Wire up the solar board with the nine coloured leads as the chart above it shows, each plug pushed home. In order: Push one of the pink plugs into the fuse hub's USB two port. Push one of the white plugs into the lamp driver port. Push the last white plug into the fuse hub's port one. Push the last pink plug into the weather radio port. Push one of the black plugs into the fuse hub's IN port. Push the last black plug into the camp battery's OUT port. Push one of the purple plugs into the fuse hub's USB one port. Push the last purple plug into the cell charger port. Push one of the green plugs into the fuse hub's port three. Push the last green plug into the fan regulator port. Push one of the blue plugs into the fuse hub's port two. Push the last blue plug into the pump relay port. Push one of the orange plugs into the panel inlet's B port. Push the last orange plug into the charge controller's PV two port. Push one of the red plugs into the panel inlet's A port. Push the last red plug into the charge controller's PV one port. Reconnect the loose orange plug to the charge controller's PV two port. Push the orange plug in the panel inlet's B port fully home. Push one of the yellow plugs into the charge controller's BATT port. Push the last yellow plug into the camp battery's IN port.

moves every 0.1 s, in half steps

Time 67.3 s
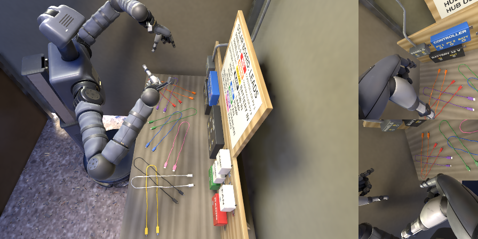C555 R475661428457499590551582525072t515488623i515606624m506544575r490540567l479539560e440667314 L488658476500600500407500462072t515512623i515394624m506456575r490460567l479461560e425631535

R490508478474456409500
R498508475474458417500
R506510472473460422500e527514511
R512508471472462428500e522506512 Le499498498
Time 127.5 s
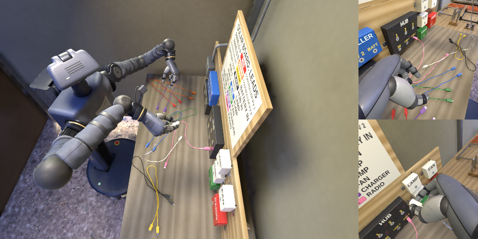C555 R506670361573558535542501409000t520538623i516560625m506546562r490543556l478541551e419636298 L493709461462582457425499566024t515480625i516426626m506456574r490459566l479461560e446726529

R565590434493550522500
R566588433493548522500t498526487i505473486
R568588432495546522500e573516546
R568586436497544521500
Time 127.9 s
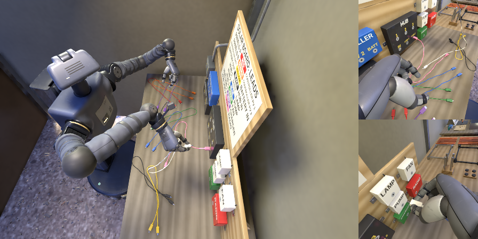C555 R521689345570571507509501400000t517537623i517560625m506546562r490543556l478541551e433638307 L493709461462582457425499566024t515480625i516426626m506456574r490459566l479461560e446726529

R572580449499536517500
R578572461500528512500
R581562474500518507500
R579552486501510504500t506527488i504473487
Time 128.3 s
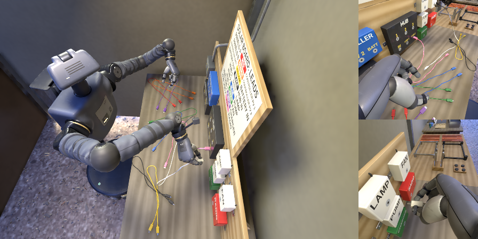C555 R537704337564576494490500400000t513537623i517559625m506546562r490543556l478541551e448647315 L493709461462582457425499566024t515480625i516426626m506456574r490459566l479461560e446726529

R567538497
R550528501
R527514501
R509504499t506525489i505476489
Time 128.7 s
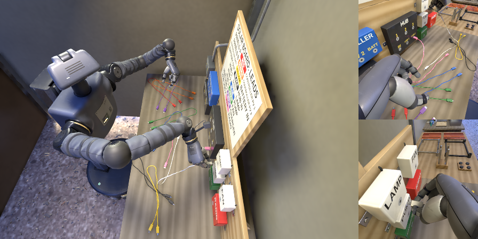C555 R546710337564577494489501401001t514537623i516559624m506546562r490543556l478541551e456654320 L493709462462582457425499566024t515480625i516426626m506456574r490459566l479461560e446726529

Rt506522491i504479491
Rt504514495i502487495l500501499
Rt503511496i502490496
hold
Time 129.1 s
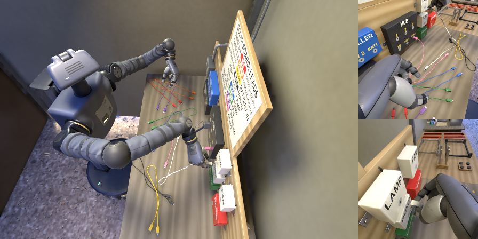C555 R546709337564577494490501401001t516536623i516560625m506546562r490543555l477542550e456654320 L493709462462582457425499566024t515480625i516426626m506456574r490459566l479461560e446726529

Ri502489496l501500500
hold
hold
hold
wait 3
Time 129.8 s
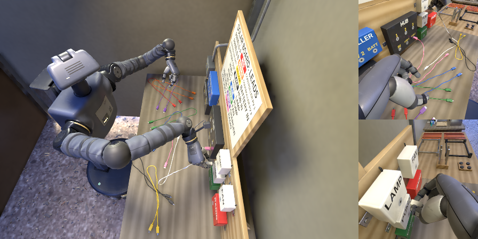C555 R546709337564577494490501401001t517537623i516561624m506546562r490543555l478542550e456654320 L493709462462582457425499566024t515480625i516426626m506456574r490459566l479461560e446726529

hold
hold
R512498504500500507500t500511496i501487496
R524496508500498514500
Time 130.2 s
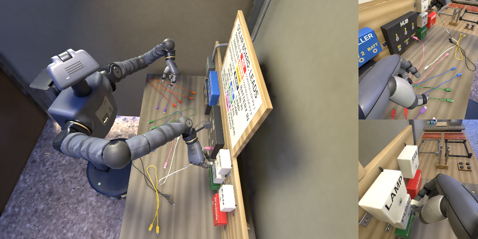C555 R547709337563578494490501401001t517537623i516561625m506546562r490543555l478542550e456654321 L492709461462582457425499566024t515480625i516426626m506456574r490459566l479461560e446726529

R522498507500498512500e517520515
R514498503501500504500e511520502
R506498498
R503500498
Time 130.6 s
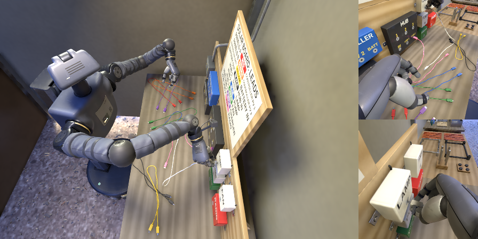C555 R550709338558581494490500401001t516537623i516561625m506546562r490543555l478542550e459657323 L493709462462582457425499566024t515480625i516426626m506456574r490459566l479461560e446726529

R506500498
R507500500499502498500e507514500
hold
R504504499t502515495i503483494
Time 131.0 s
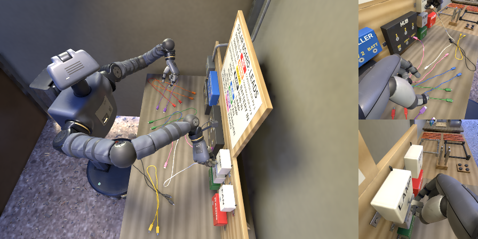C555 R551709338559581493489500401001t516537623i516561625m506546562r490543555l478542550e460659323 L492709462462582457425499566024t515480625i516426626m506456574r490459566l479461560e446726529

Rt503518493i504480492
Rt503521491i504477490
R503500501t504524489i505474488
Rt504526488i502470485
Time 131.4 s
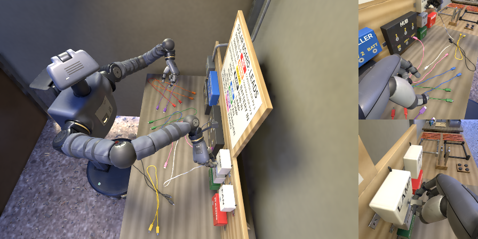C555 R551709337559581493489500401000t515538622i521561625m506546562r490543555l478542550e460659323 L492709461462582457425499566024t515480625i516426626m506456574r490459566l479461560e446726529

Rt505527487i501468483
Rt505524490i505474488
Rt506527487i506471486
R503502501500498500500t505528486i506469484
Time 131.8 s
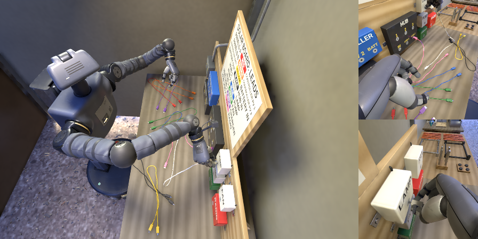C555 R551709338559581493489500401000t516538623i516560625m506546562r490543555l478542550e460659323 L492709461462582457425499566024t515480625i516426626m506456574r490459566l479461560e446726529

R504502499500494500500
R506502501500492500500
R507502500
R507504500
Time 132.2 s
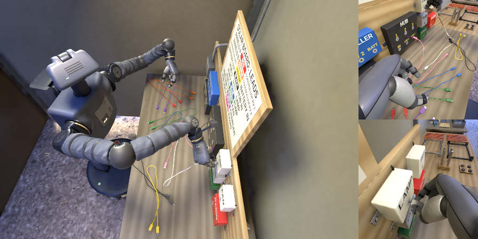C555 R551709338559581495493500400000t516538623i516560625m506546562r490543555l478542550e459659322 L492709461462582457425499566024t515480625i516426626m506456574r490459566l479461560e446726529

R507504503
R509504503500502500500
R510504505500506500500
R512506507500508500500
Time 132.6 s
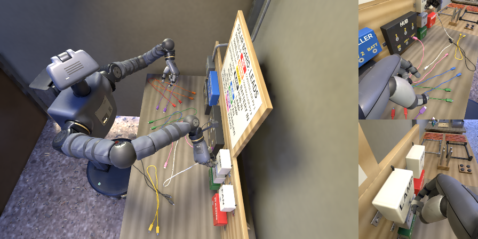C555 R552709338559581494490500400000t516538623i516561625m506546562r490543555l478542550e460660324 L492709461462582457425499566024t515480625i516426626m506456574r490459566l479461560e446726529

R513506506502510499500
R514506507502510499500i506470485
R517506508500510500500
R520506509500508500500
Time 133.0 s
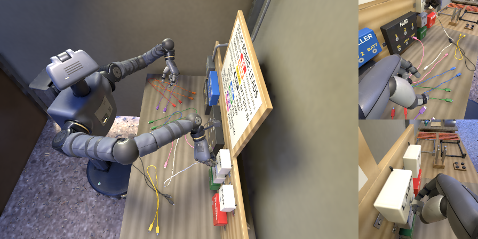C555 R552709338558581489482500402000t514539622i515562625m506546562r490543555l478542550e462661328 L492709461462582457425499566024t515480625i516426626m506456574r490459566l479461560e446726529

R522506507500506500500
R522506505502504499500t505526487
R522506505502502499500
R523506506
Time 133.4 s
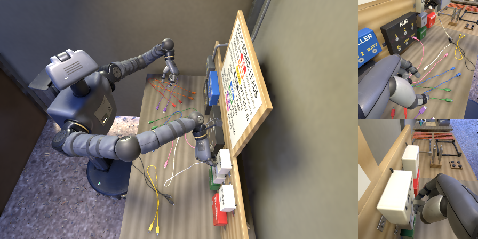C555 R553709338558581487477500403000t512541621i515563625m506546562r490543555l478542550e464662331 L492708461462582457425499566024t515480625i516426626m506456574r490459566l479461560e446726529

R523506506
R520508506500498500500
hold
hold
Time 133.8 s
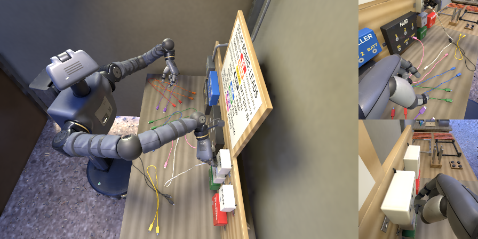C555 R555709338557581486477500403000t510542621i515564625m506546562r490543555l478542550e464663332 L492709461462582457425499566024t515480625i516426626m506456574r490459566l479461560e446726529

hold
hold
R509506506
R505504504
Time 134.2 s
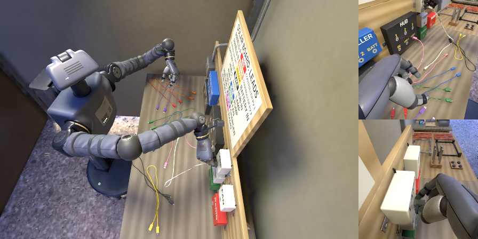C555 R554709338557581486477500403000t510542621i515564625m506546562r490543555l478542550e464663332 L492709461462582457425499566024t515480625i516426626m506456574r490459566l479461560e446726529

R502504503
R499504503
R499502503
hold
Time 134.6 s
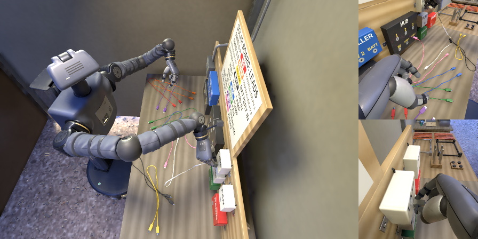C555 R554709338558581487478500403000t511542621i516563625m506546562r490543555l478542550e464662330 L492709461462582457425499566024t515480625i516426626m506456574r490459566l479461560e446726529

hold
R501500502500500500500
hold
hold
hold
R500500500
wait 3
Rt505518492i504476490
Rt501505498i501493498
Rt500499500i499501500
Rt500498500i498502500
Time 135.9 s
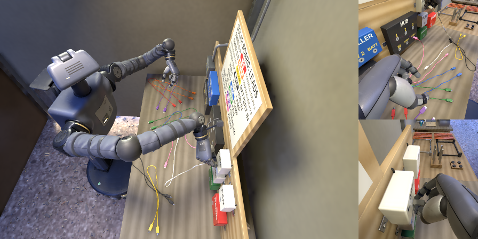C555 R554709338558581487478500403000t511540622i517564626m506546562r490543555l478542550e463662330 L492709461462582457425499566024t515480625i516426626m506456574r490459566l479461560e446726529

Rt500497500i499503500
Rt500495500i499504499m500500501
Rt502484502i499511500m500499505r500499502l500499501
Rt503484502i500508500m500498507r500498506l500499504
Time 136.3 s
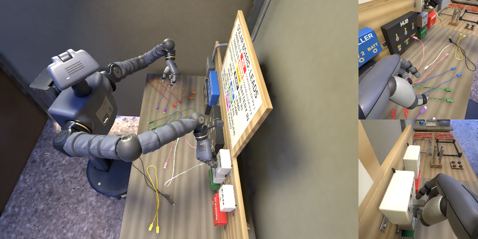C555 R554709338558581487478500403006t511536622i516568625m506545563r490543556l478542550e463662330 L493709462462582457425499566024t515480625i516426626m506456574r490459566l479461560e446726529

Rt503487502i500503500m500498507r500498505l501498507
Rt505490502m500500506r500499506l501499504
Rt506491502m500500505r500499505 L500494500502498499500
Rt507491502l500500502 L499472498509492492500
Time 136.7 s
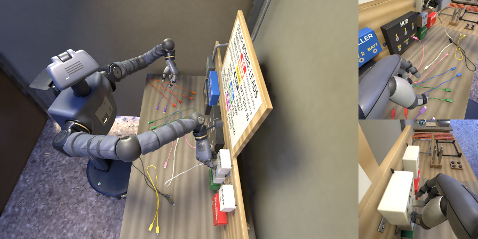C555 R553709338557581487478500403020t511523623i515574625m506544573r490540564l478540556e463662330 L492708461462582457424499565024t515480625i516426626m506456574r490459566l479461560e446726529

R503498501t508491502r500500502 L501448497517484486500
R497490502t509491501r500500501 L499438496521480484500
R493482504l500500501 L498436497522480483500e500402526
R489478505502500499500t509494501 L496438498522480483500e503410519
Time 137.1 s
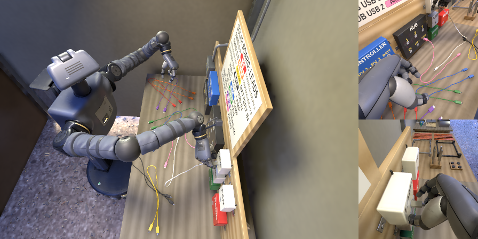C555 R552707338557581487478499402027t514517624i515574625m506543574r490540566l478540558e462660329 L492697461477591467417499555024t515480625i516426626m506456574r490459566l479461560e448710534

R468466502501500502500t508497501 L497442499520480487500e527438497
R444454498502500506500l501499501 L499448496517484489500
R430452498503502508500t497504499 L500464493512490492500
R425456499503502508500t494506499
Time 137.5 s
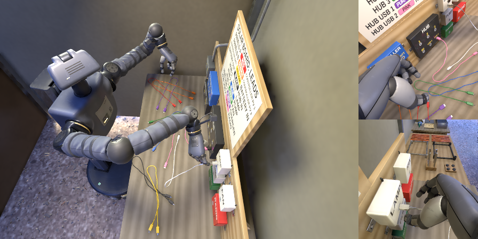C555 R544700339556582488478500402030t521514625i515574625m506543574r490540566l479539559e457653324 L493687461488596476411500545024t515480625i516426626m506456574r490459566l479461560e455701531

R436464501502500506500
R453474502502500506500 L499500503
R477488501
R493496500
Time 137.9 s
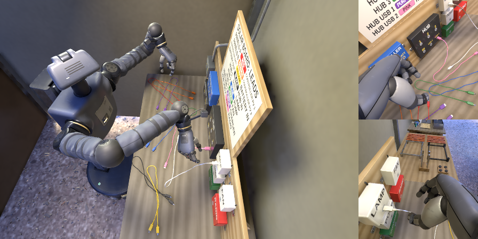C555 R532693339552585489478500402024t515519624i515574625m506543574r490540566l479539559e451648319 L492686461488597477411500545024t515480625i516426626m506456574r490459566l479461560e456701531

hold
hold
hold
B500500492
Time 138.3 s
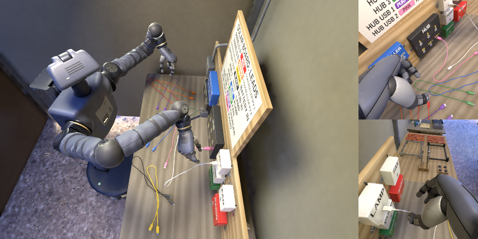C555 R532693339552585488478500403024t515519624i515574625m506543574r490540566l479539559e451648319 L493686461488597477411500545024t515480625i516426626m506456574r490459566l479461560e456701531

B500500475
R499502496 L501500497 B500500457
B500500449
R497502492 B500500451
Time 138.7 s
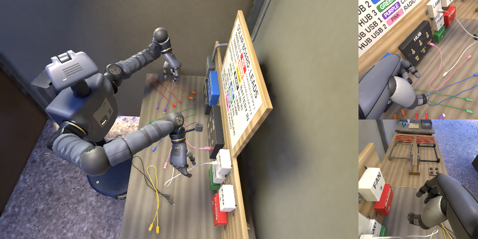C555 R522693320550585482466500406024t515519624i515574625m506543574r490540566l479539559e441648312 L498686446485597478417500555024t515480625i516426626m506456574r490459566l479461560e468701522

B500500464
R501496504 B500500484
R503496508 L500500507
R503498508
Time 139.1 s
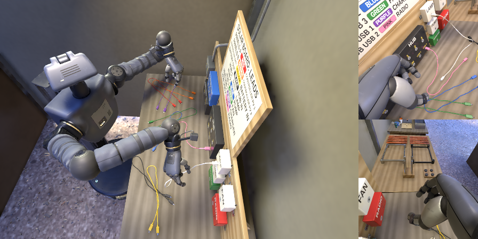C555 R518693315549585480462500408024t515519624i515574625m506543574r490540566l479539559e435648309 L500686442484597479419500559024t515480625i516426626m506456574r490459566l479461560e476701517

hold
hold
hold
hold
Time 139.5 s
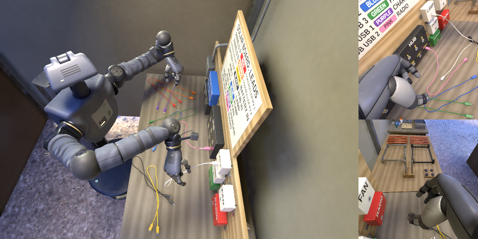C555 R518693315549585480462500408024t515519624i515574625m506543574r490540566l479539559e435648309 L500686441485597479419500559024t515480625i516426626m506456574r490459566l479461560e475701517

hold
R486512519500486500500
R467528538499468498500
R452542558499452496500
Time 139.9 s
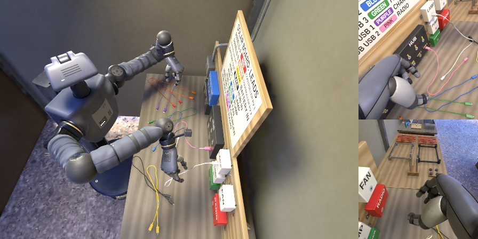C555 R514697321552584487476500403024t515519624i515574625m506543574r490540566l479539559e432648306 L500686442484597479419500559024t515480625i516426626m506456574r490459566l479461560e475701517

R442552571499442496500
R438558581501436497500
R443560585501432497500
R454566583503432498500
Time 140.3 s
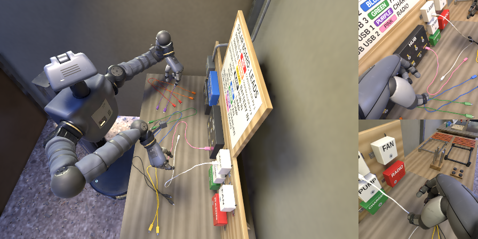C555 R501709339555582513524500403024t515519624i515574625m506543574r490540566l479539559e424650296 L500686442484597479419500559024t515480625i516426626m506456574r490459566l479461560e475701517

R465570582503432498500
R478574584503432498500e502540475
R491578585503430498500e511546481
R505582585503430498500e523558485
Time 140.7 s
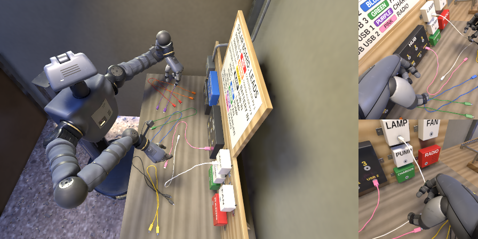C555 R497725358543581540568501427024t515519624i515574625m506543574r490540566l479539559e424659290 L500686442485597479419500559024t515480625i516426626m506456574r490459566l479461560e475701517

R516586583503432498500e532566491
R525588582505436497500e542570502
R529590581505440497500e549568516
R533586576505454497500
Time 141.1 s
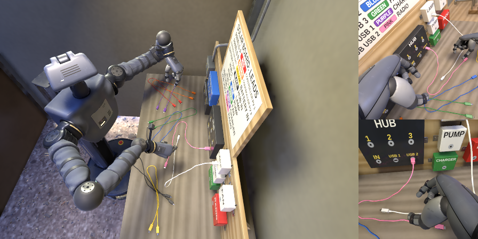C555 R501744377521579558594501465024t515519624i515574625m506543574r490540566l479539559e433673291 L500686442485597479419500559024t515480625i516426626m506456574r490459566l479461560e475701517

R537582571506468498500
R540578565506482498500
R539572556505494497500
R534558545503500498500
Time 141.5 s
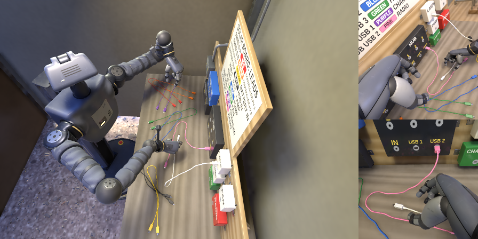C555 R508759390515576563597501476024t515519624i515574625m506543574r490540566l479539559e444689299 L500686442485597479419500559024t515480625i516426626m506456574r490459566l479461560e475701517

R527544535503502498500
R518526520
hold
R502500499500500500500
